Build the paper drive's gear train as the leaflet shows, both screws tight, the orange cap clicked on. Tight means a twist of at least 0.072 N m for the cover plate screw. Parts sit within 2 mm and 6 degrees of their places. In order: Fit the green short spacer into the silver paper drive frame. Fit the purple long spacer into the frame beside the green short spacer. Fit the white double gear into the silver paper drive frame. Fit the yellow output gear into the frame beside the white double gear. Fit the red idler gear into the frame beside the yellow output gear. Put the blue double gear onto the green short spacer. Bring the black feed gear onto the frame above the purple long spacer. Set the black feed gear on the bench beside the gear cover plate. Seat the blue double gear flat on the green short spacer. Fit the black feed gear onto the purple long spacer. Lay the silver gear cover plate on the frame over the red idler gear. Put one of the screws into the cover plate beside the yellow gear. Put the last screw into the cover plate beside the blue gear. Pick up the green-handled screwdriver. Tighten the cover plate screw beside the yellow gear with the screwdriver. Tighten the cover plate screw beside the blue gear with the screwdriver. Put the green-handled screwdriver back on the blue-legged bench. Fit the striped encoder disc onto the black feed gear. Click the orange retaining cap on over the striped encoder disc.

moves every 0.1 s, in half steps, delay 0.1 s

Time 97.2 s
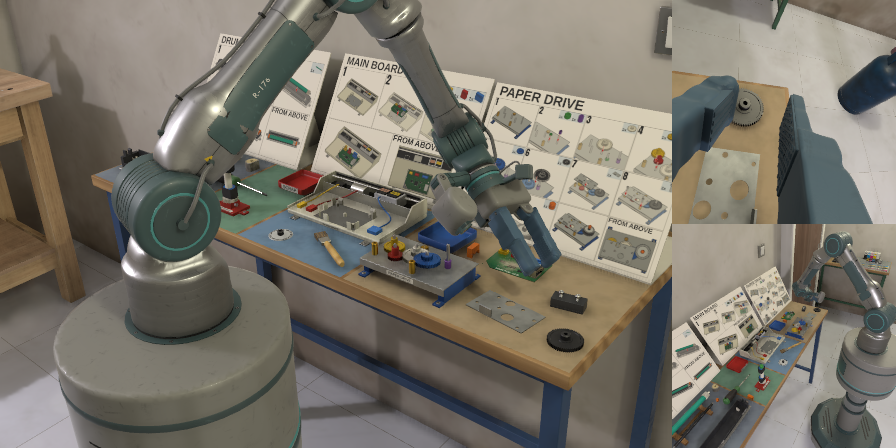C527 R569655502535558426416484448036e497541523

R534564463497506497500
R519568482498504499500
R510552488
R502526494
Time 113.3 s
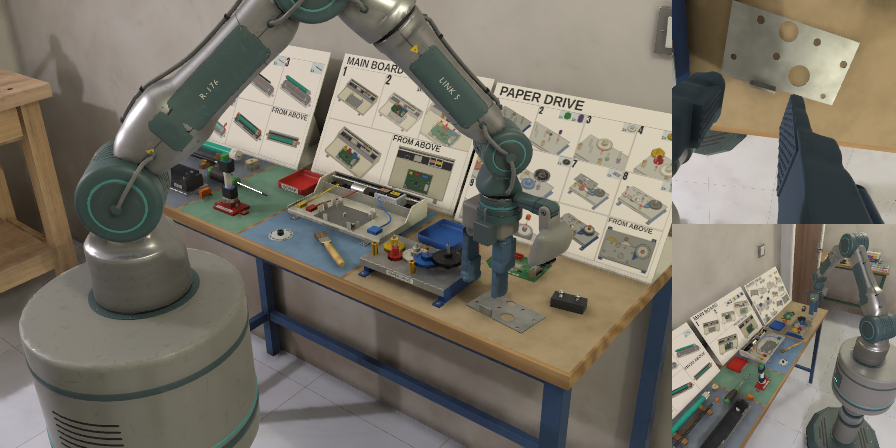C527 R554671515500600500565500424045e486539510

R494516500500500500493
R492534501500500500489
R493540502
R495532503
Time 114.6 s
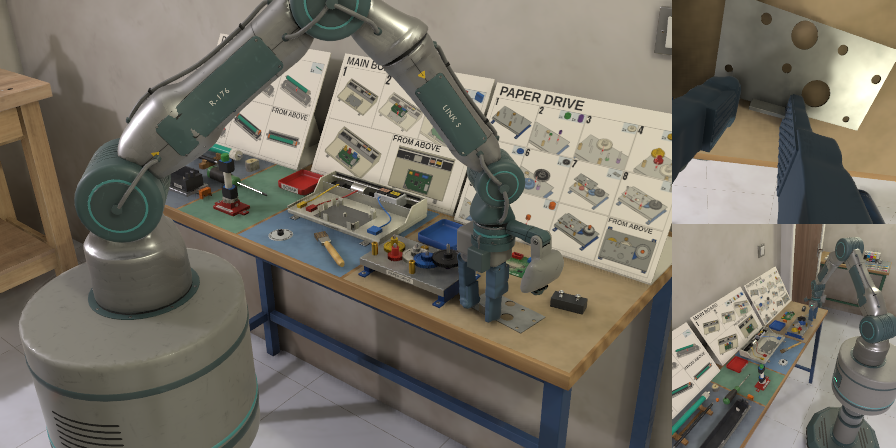C527 R553684516500600500565500424034e492546511

hold
hold
hold
R496476499
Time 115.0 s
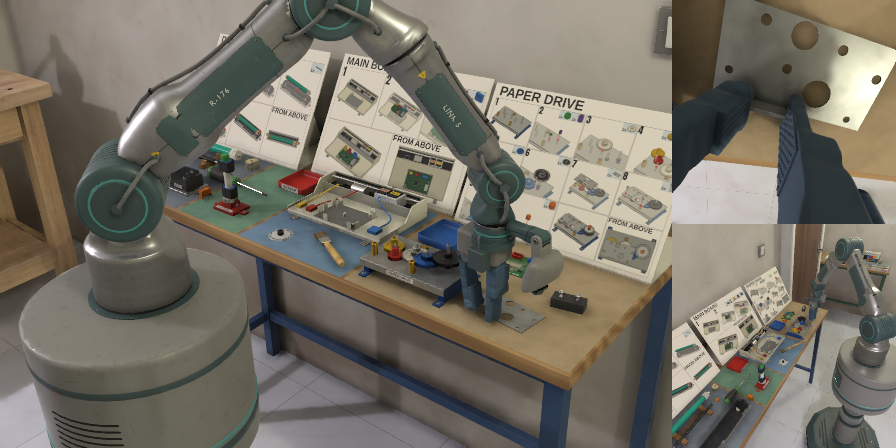C527 R553684516500600500565500424025e492546511

R496454499
R493436502
R488428508
R481416513500498500500
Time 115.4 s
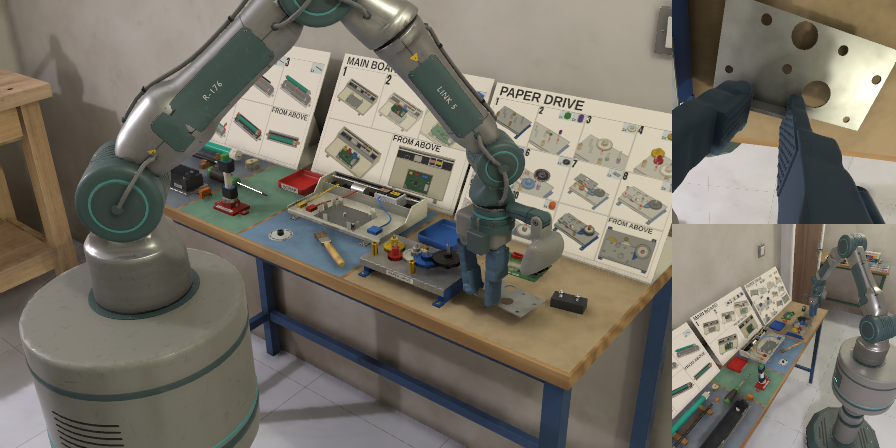C527 R552676516500600500565500424025e488541511

R474410518
R458428530502496501500
R444456544502494501500
R430480555500492500500
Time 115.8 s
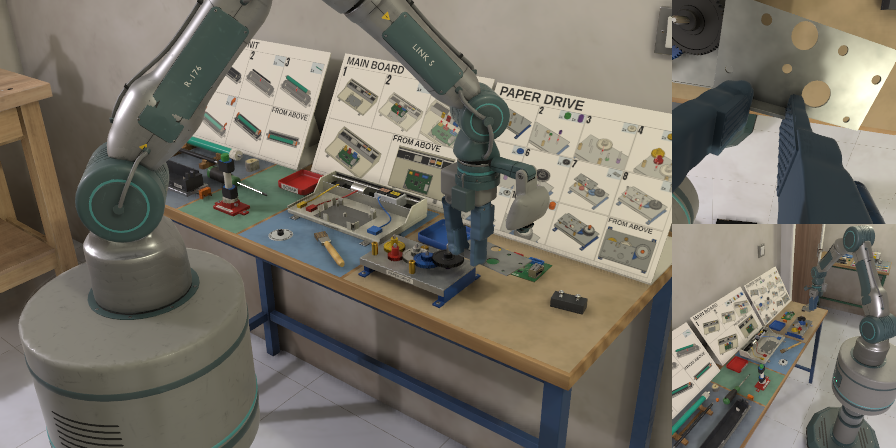C527 R545658522500600500567500425025e476530512

R422492562500492500500
R420498562501492501500
R419498561501492501500
R418498562501494501500
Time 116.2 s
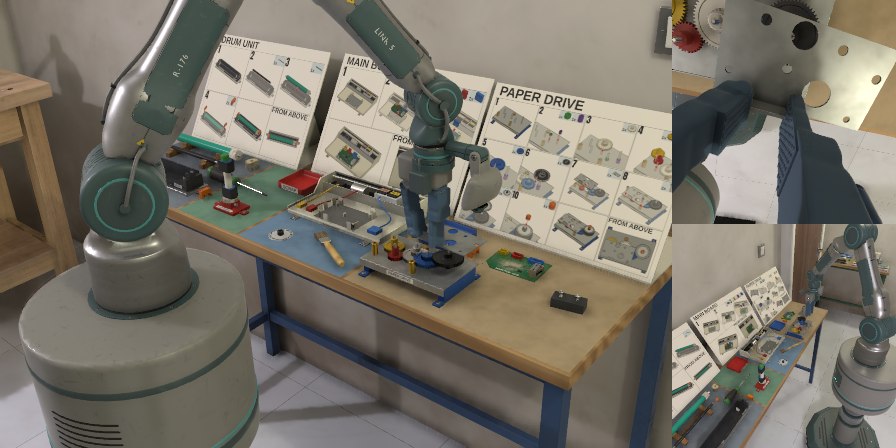C527 R529657536500600499571500430025e466524518

R420500561501494501500
R435512551503494500500
R453528535503494500500
R475538517
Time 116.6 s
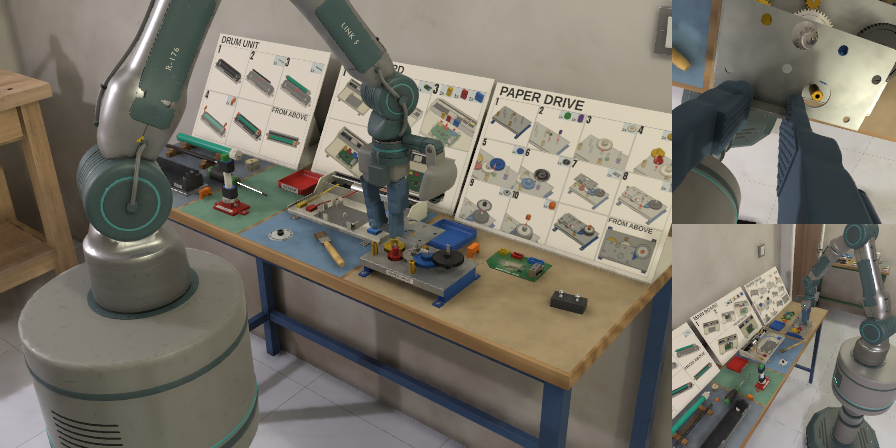C527 R513659548500600500574499433025e458521523

R491536505
R497522500
hold
hold
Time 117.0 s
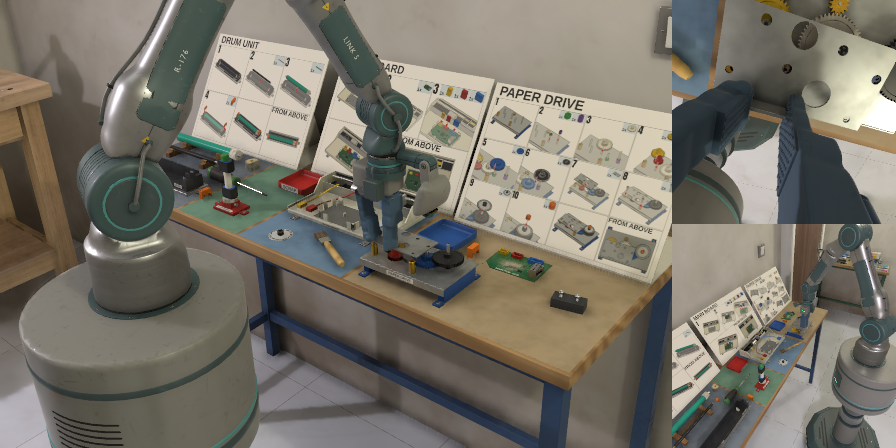C527 R512666549500600500575500434025e462523526

hold
R495502497
R493506495
R493506495
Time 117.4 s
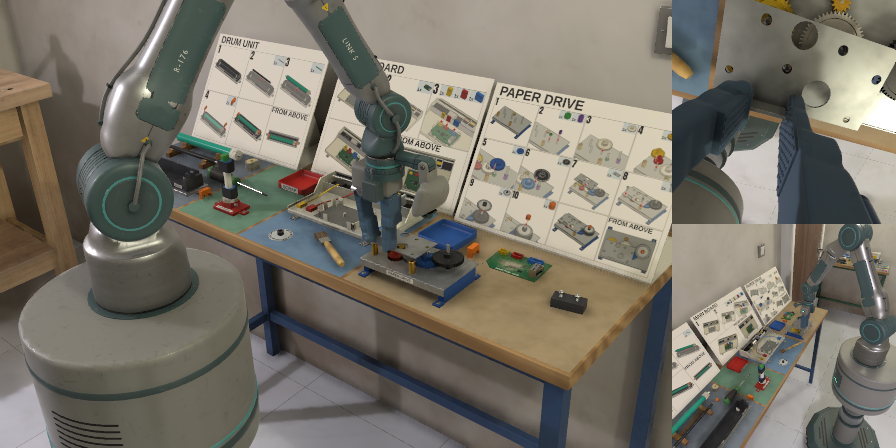C527 R511666549500600500575500434025e462523526

R497506497
R499506499
R497506500
R496506498500500500500
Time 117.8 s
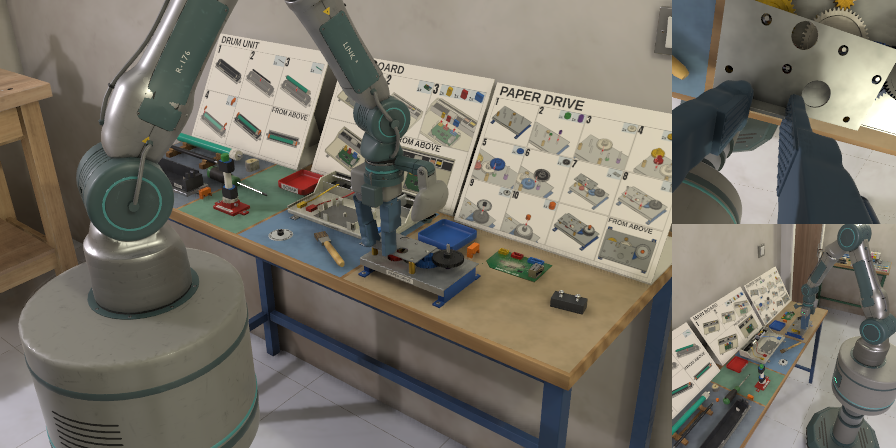C527 R511668549500600501575500434025e463524527

R496504498
R496502498
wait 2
R496500498
R496500498500500500510
R496500498500500500508
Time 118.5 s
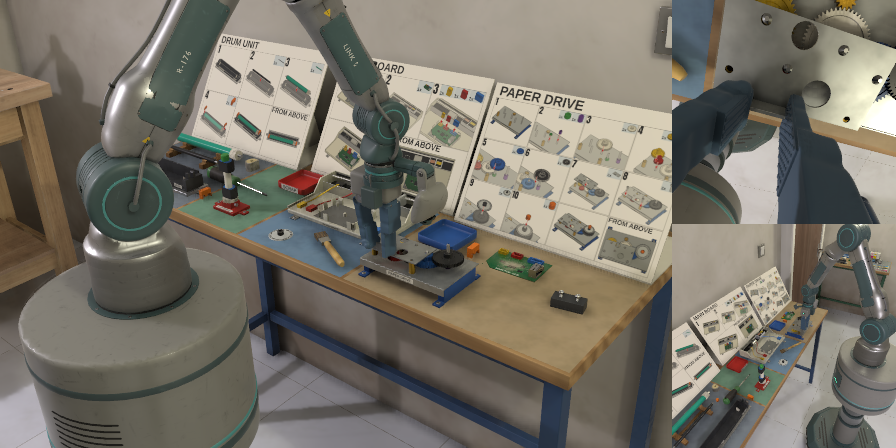C527 R511669549501600500575500434025e464525527

hold
hold
hold
hold
R497480497
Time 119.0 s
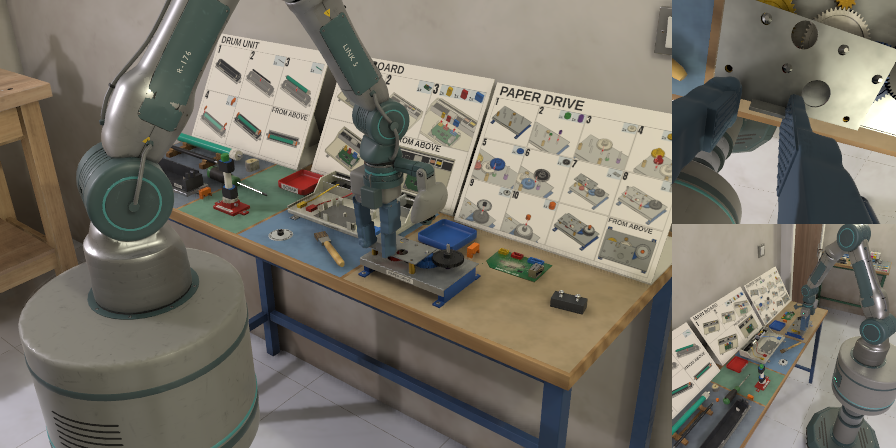C527 R511669549501600500575500434033e464524527

R503460495
R526444487506496492500
R554444482515494484500
R580458476522492476500
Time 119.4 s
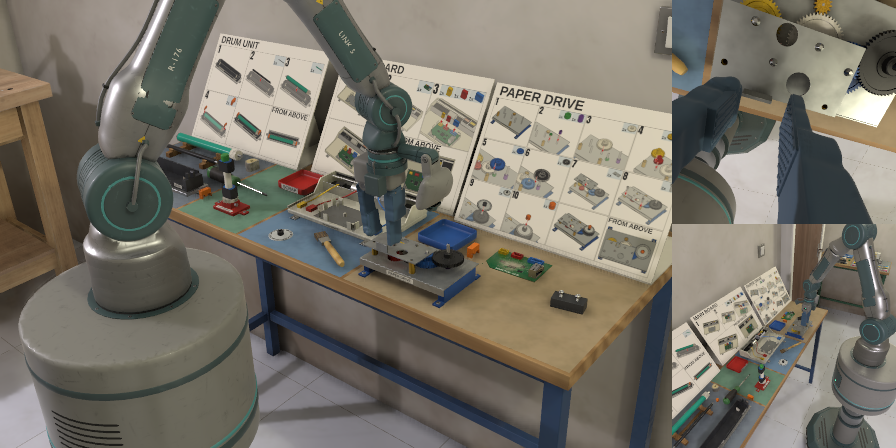C527 R515661547505600504576499435033e459521524

R593476474525490471500
R588490472523490471500
R578494473522492473500
R572496477521492475500
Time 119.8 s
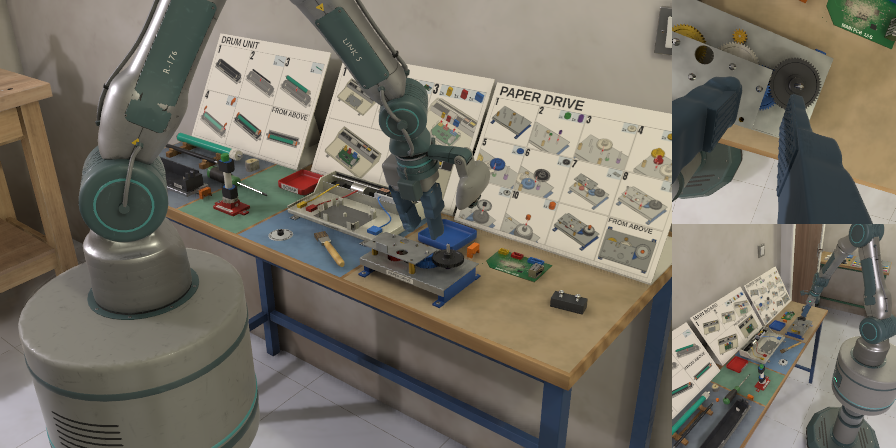C527 R534656542523595522580495440033e461521515

R571496476520492476500
R572496478520492476500
R577494476523492473500
R589492473527490471500
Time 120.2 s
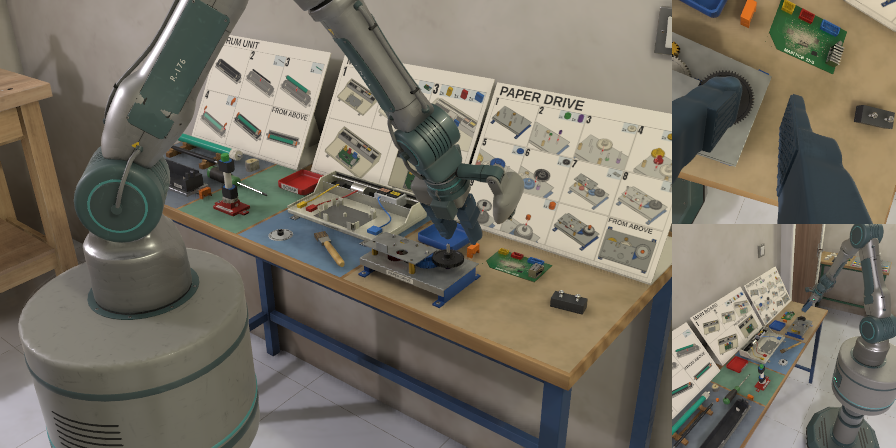C527 R550656537536585538582490443033e469525509

R598494470530490468500
R599508469530490468500
R592522470530490470500
R585536474527490473500
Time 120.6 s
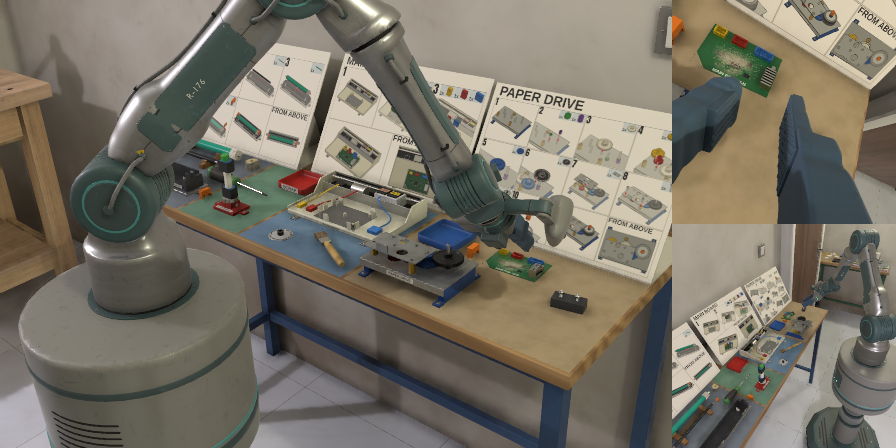C527 R569657532548568555583485446033e483536499

R573538477525492476500
R553532483521494481500
R532520490513496486500
hold
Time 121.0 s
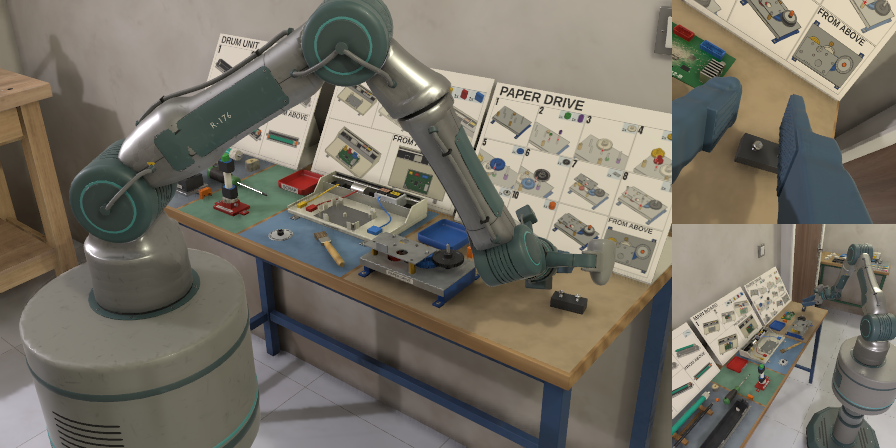C527 R587665526554546570583480449033e498555490

R500498500502500498500
R496496501
hold
R498504500500500500487
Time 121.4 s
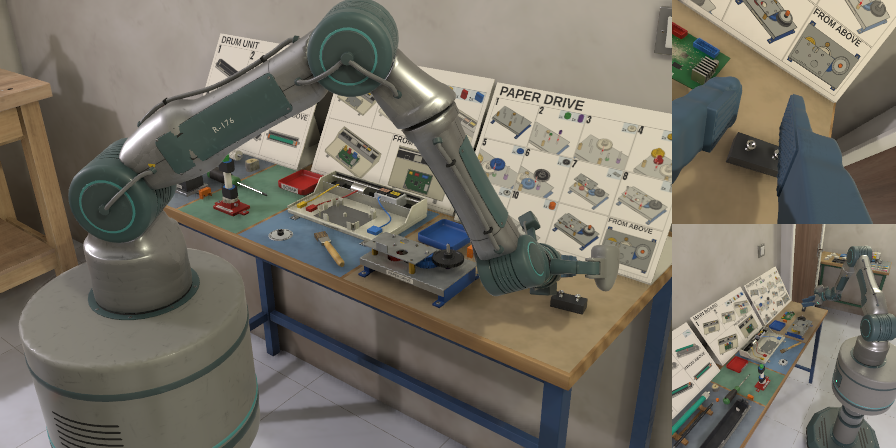C527 R588666526555545571583479449033e500558489

R499516504
R497526507500500500481
R497528507
R496524503
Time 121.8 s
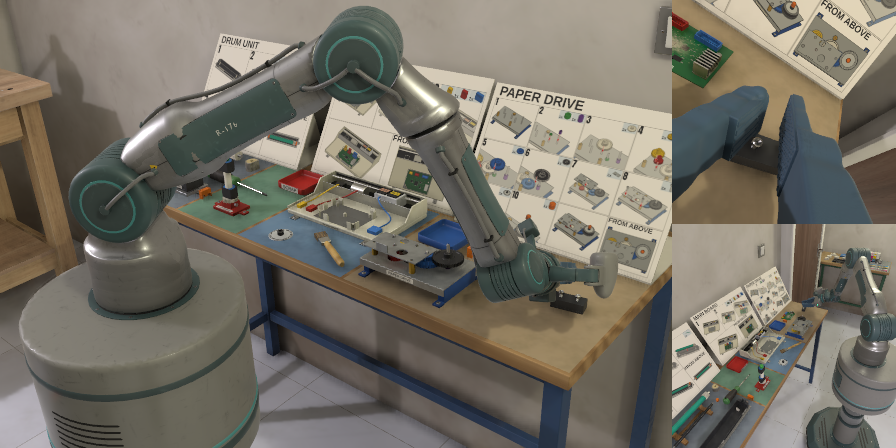C527 R588670527555545571583479449014e501561489

R496520501
R494516501
R494510501
R494506501
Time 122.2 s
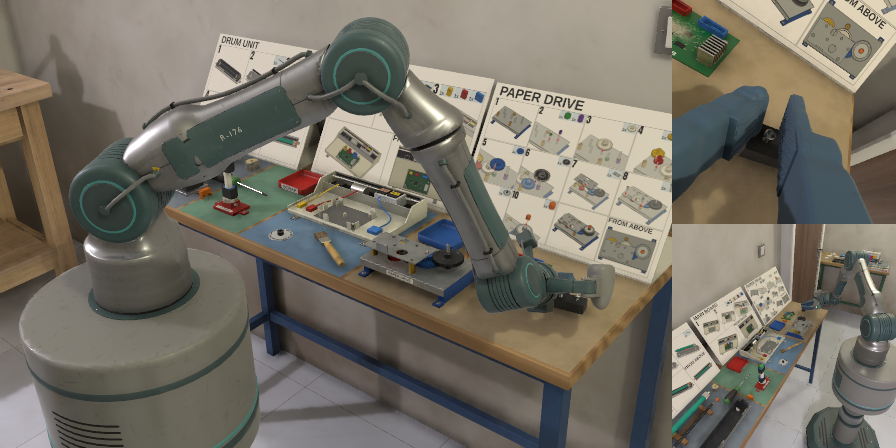C527 R587675528555545571583479449014e503564490

R494502501
hold
hold
R498498498502500500493
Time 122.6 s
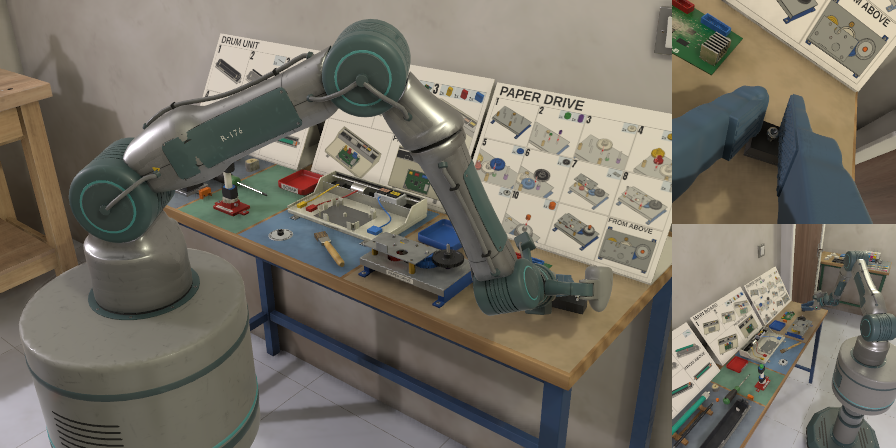C527 R587676528555545571583479449014e504565490

hold
R498498498500500500500
hold
hold
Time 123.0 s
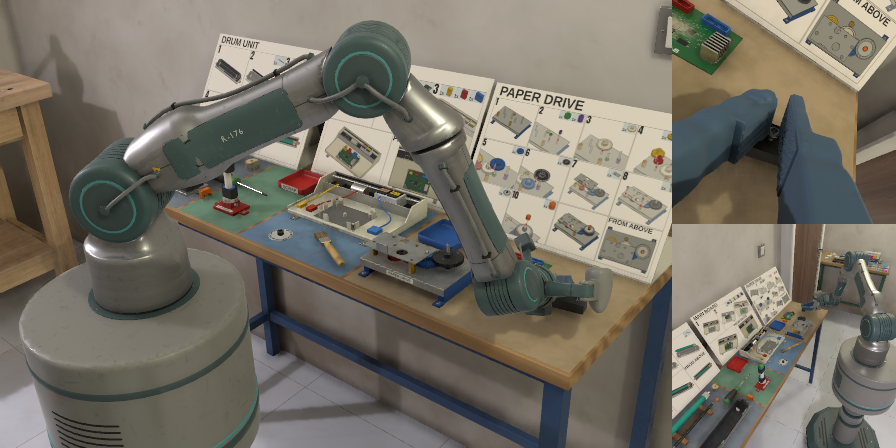C527 R587676528555544571583479448008e504565490

hold
R498486498
R498474498
R496466499
R494464501500498500500
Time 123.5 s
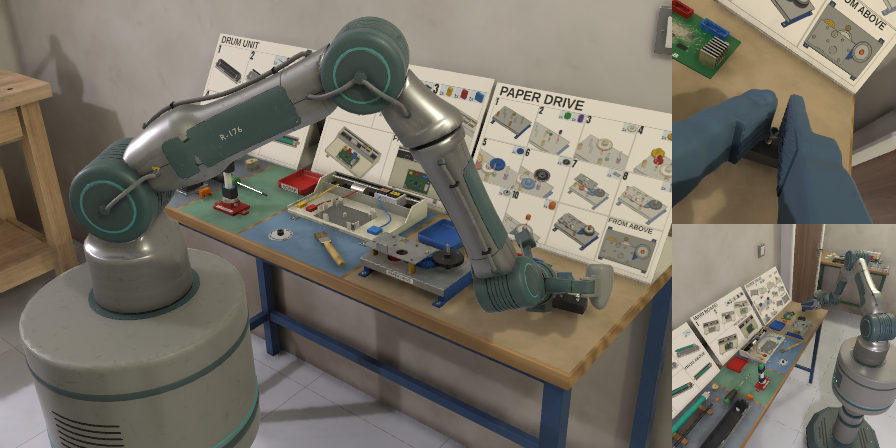C527 R587674528555544571583479449008e503563490

R475460510500492500500
R455452521500484500500
R433448529500476500500
R421444536500472500500
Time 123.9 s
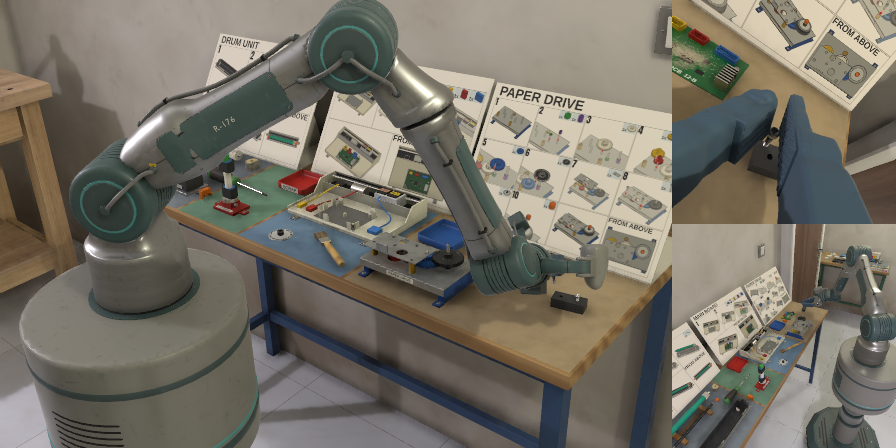C527 R582665530551545574586479454008e499556490

R416444539500470500500
R414446538502468500500
R410458539502466500500
R407472542500464500500
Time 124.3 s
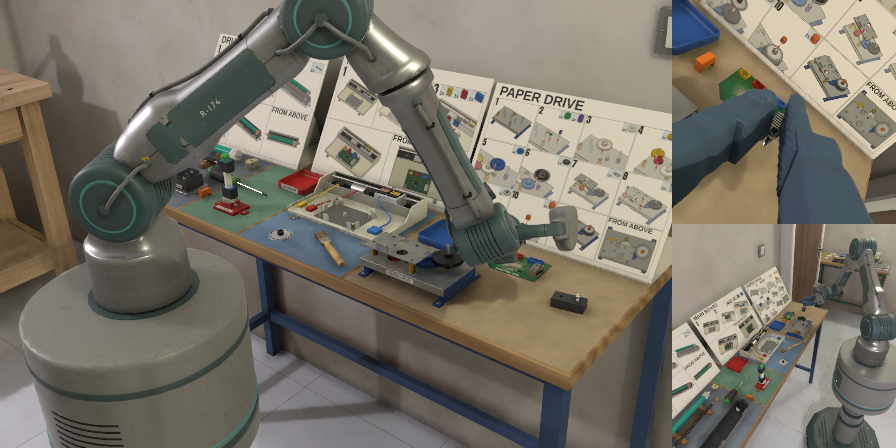C527 R567655537537545582593479470008e492546492

R403486544500464500500
R401494544502464500500
R398498543502464501500
R400498543500462500500
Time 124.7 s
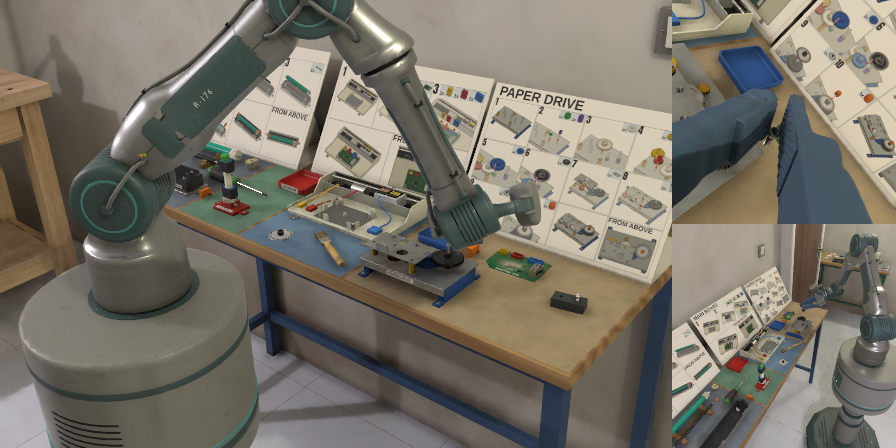C527 R545651548512544589598479497008e488541496

R399498541500462500500
R399498542501462503500
R399500542501464503500
R402506539500464500500
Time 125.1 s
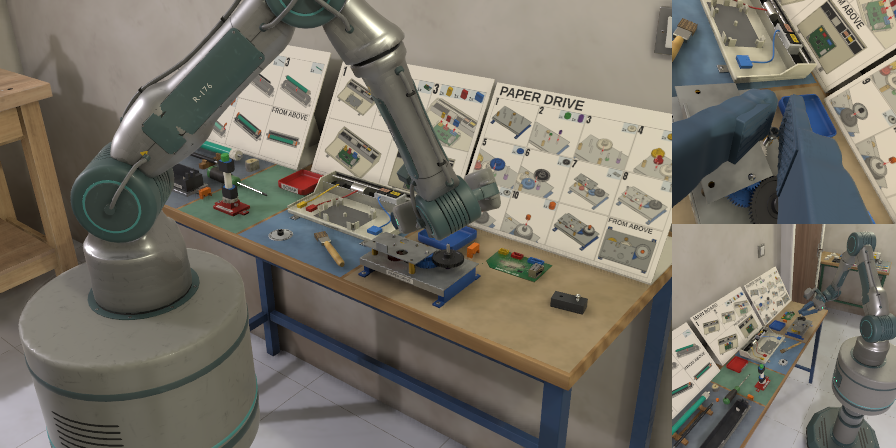C527 R523651557488544589595479523008e486538501

R415520534501468498500
R434532526500474500500
R461536514501484501500
R483530504
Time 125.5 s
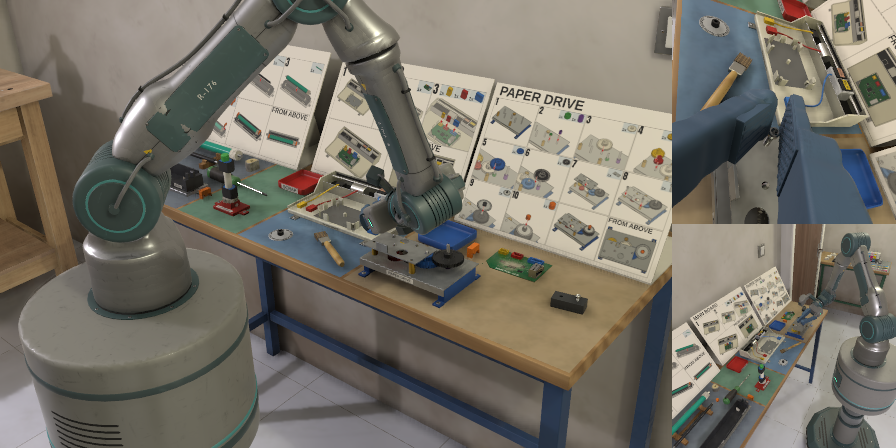C527 R506655565468545584587479544008e487540508

R494518499500500500500
R496508498
hold
R497500500
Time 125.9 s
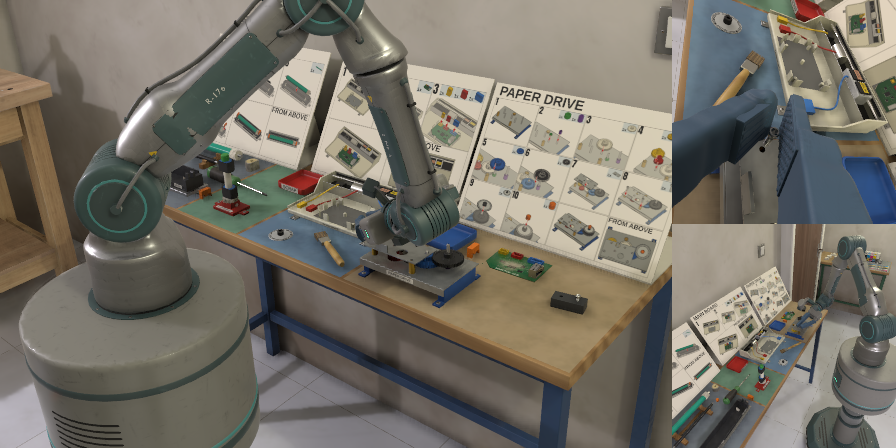C527 R504660565466544583586479546008e490543509

hold
hold
hold
R499498498495500504500
R502500499492500506500
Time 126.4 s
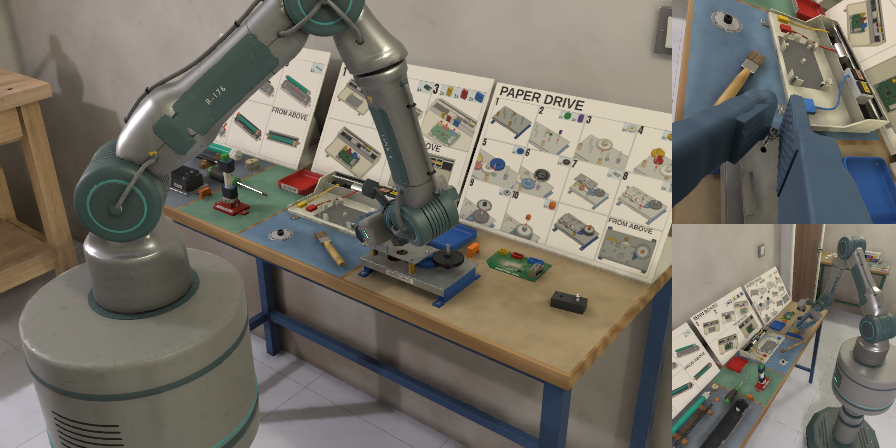C527 R504660565466544583586479546008e490544509

R503502500491500508500
R503504500491500505500
R499506499494500503500
R497506500
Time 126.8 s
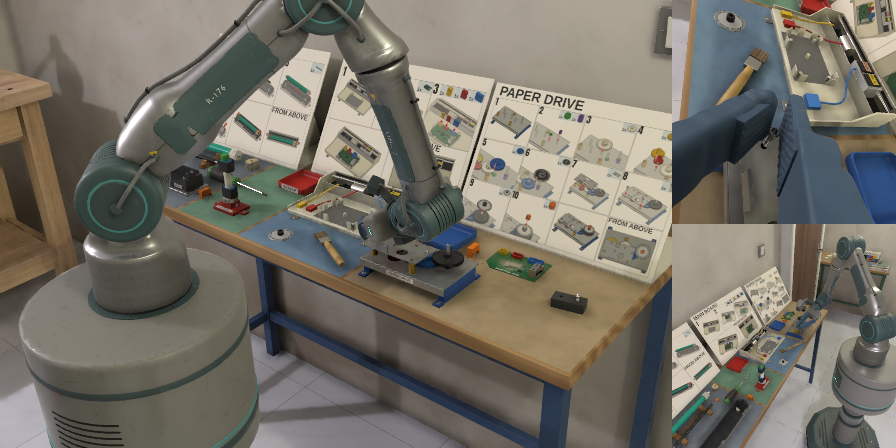C527 R504661566464547580587486547008e490544511

R499504499
R499500499
hold
hold
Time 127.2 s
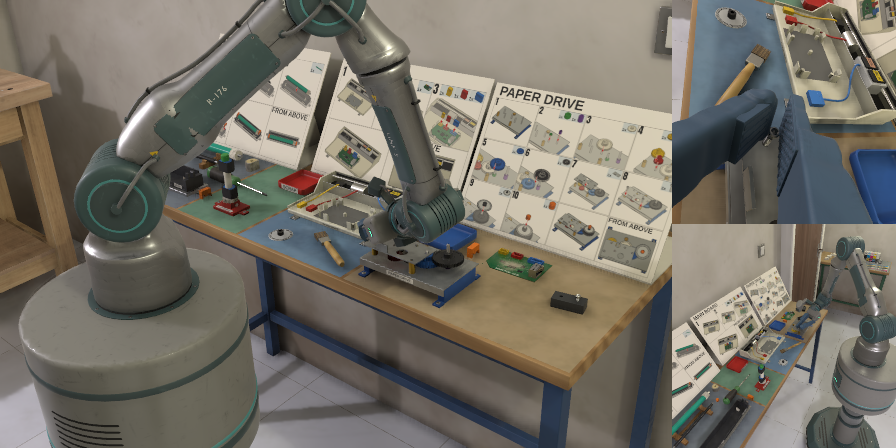C527 R504662566463548580587488548008e491544511

hold
R496496499
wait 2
R497498497
R497502497
hold
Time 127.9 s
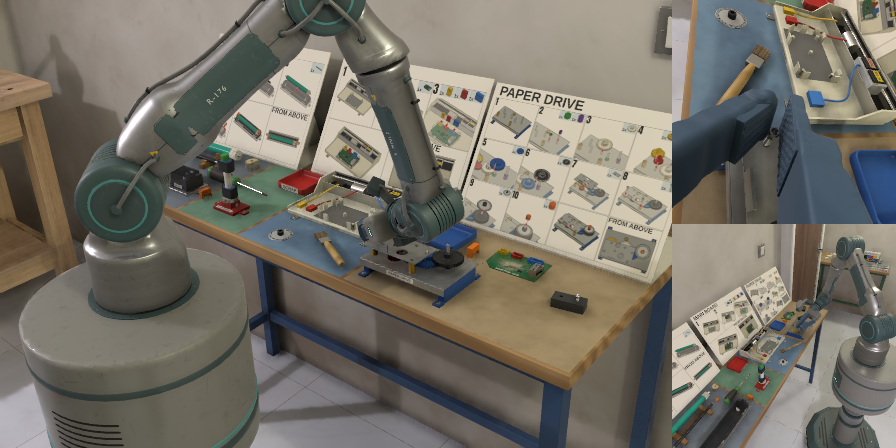C527 R504662566463548580587487548008e491544511

hold
R497498500
R497496500
R499494499
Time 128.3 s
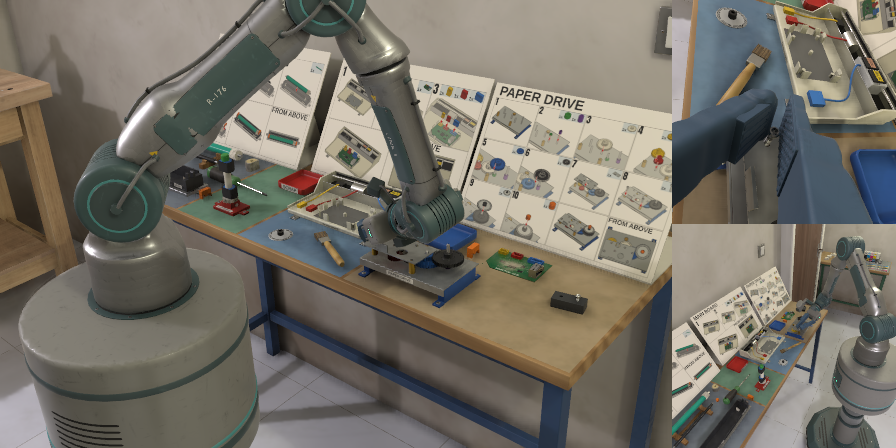C527 R504662565463548580587487548008e491544511

R501496499
R501500499
R499502499
hold
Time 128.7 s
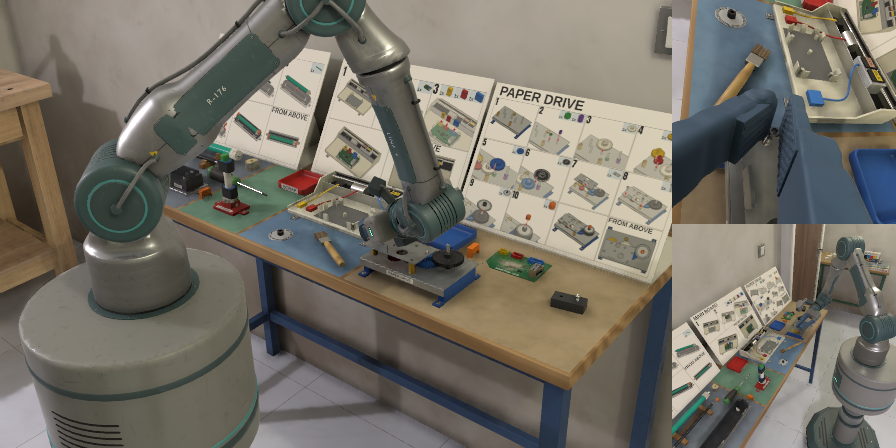C527 R505662565463548580587488548008e491544511

hold
hold
R497500500
R497504500
hold
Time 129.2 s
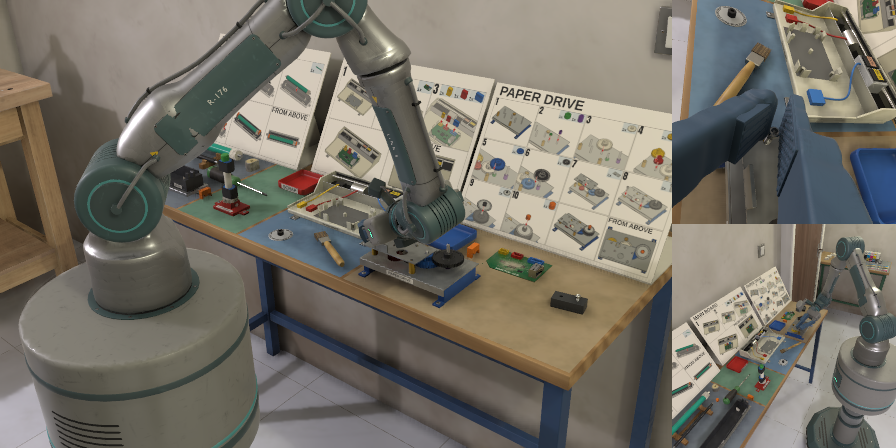C527 R505663566463548580587487548008e491545511

hold
hold
R499500499
R499504499
hold
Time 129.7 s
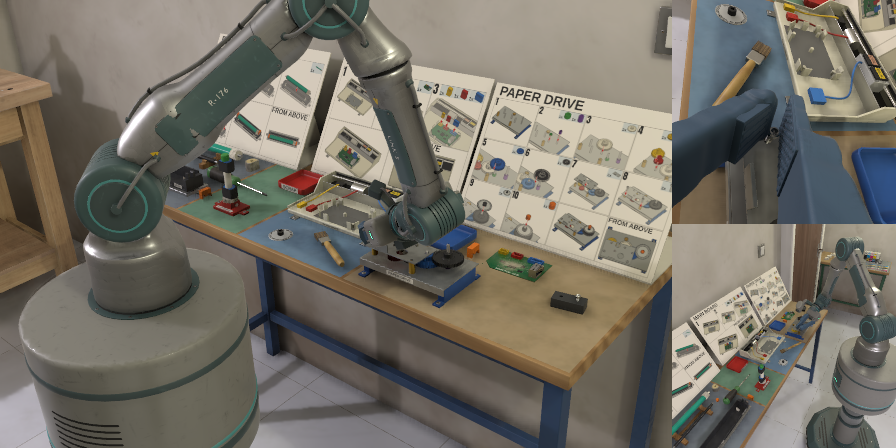C527 R505664566463548580587487548008e492545511

hold
hold
R497498497500500500505
hold
hold
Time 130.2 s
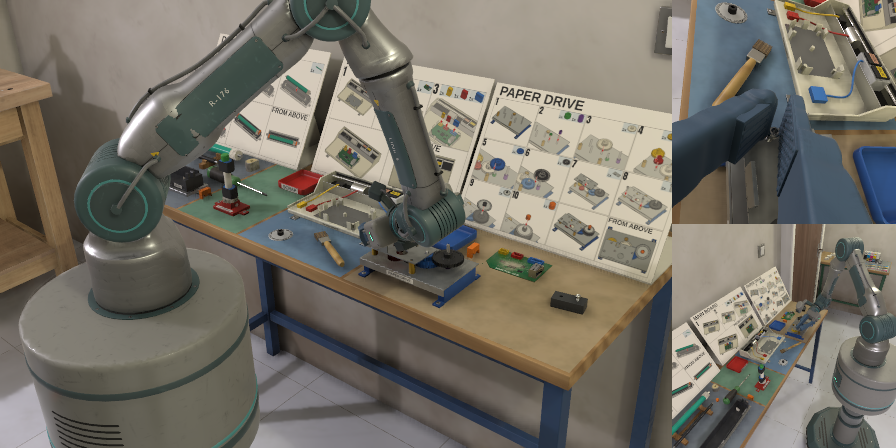C527 R505664565463548580587488548009e492546511

hold
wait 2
R499478501
R503460500500500500522
R519448490501504498500
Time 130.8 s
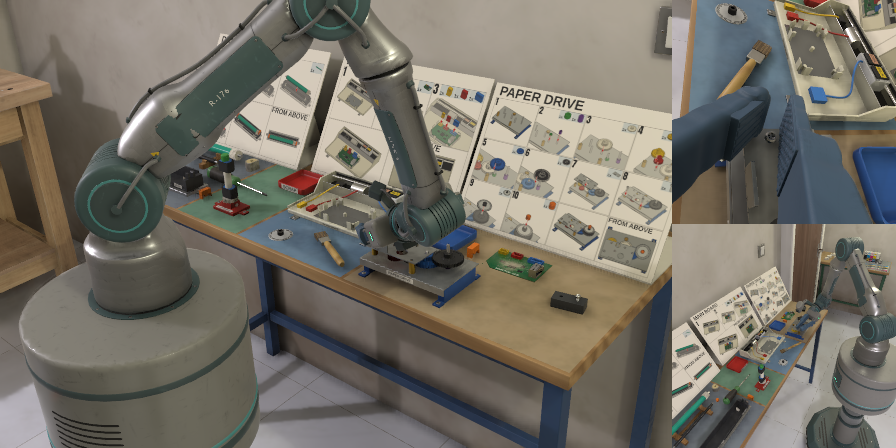C527 R505663566463548580587488547013e491545511

R540450479501508498500
R564468469501512498500
R582486462503516500500
R589496457504520498500
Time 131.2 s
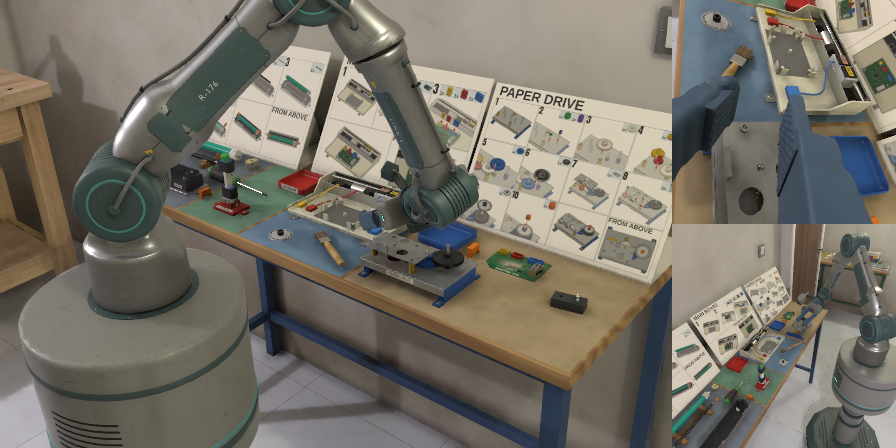C527 R514654562468548582590487543035e488540507

R590498455502520497500
R590496457502520497500
R590496457502520497500
R589498458502520497500
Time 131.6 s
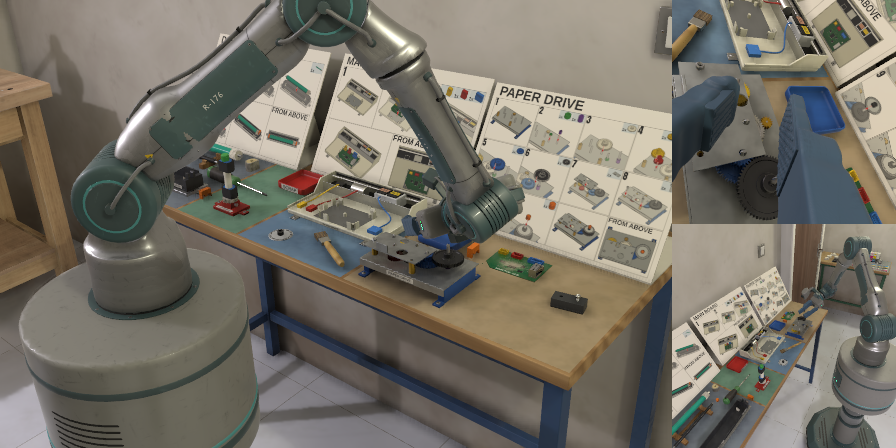C527 R534654552481547586594485529035e492546499

R590498457502520497500
R589496457502520497500
R590496456502520496500
R590498456502520496500
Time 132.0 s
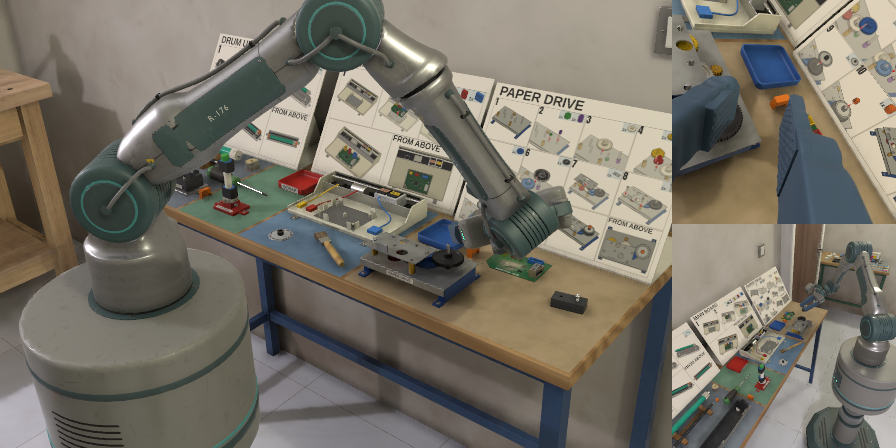C527 R554654543494546589597483515035e496552493

R590502456500520496500
R586514460500520496500
R582528460502518496500
R577540463501518498500
